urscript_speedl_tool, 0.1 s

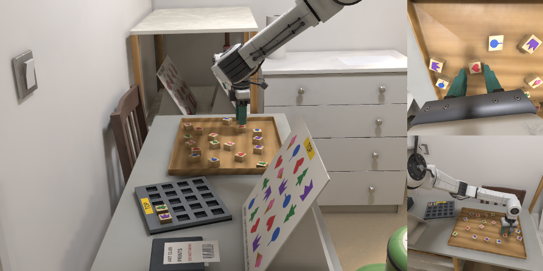R 123 602 1738, 0 100 0, 15 0 -99, 40. Base. Camera 660, -1 36 93, 100 3 0

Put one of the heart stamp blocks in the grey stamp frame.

speedl(in_tool([-0.002, -0.001, 0.068, 0.00, 0.00, 0.00]), a=5)
rq_move(147)
set_base([0.000, 0.000, 0.00])
